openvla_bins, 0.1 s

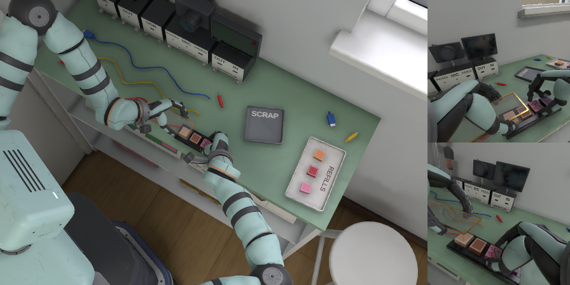R -19 4 1243, -44 6 89, 52 -80 31, 14, tips 13 21 104, 13 58 105, 6 37 63. L -95 -50 1223, 50 57 65, -51 80 -31, 45, tips 13 -10 105, 17 -67 105, 3 -67 106. Camera 1989, 0 -36 -93

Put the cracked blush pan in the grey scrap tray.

128 128 128 128 128 128 0 128 129 128 128 130 128 128 128 128 128 128 128 128 128 128 94 128 128 128 128 128 128 128 128 128
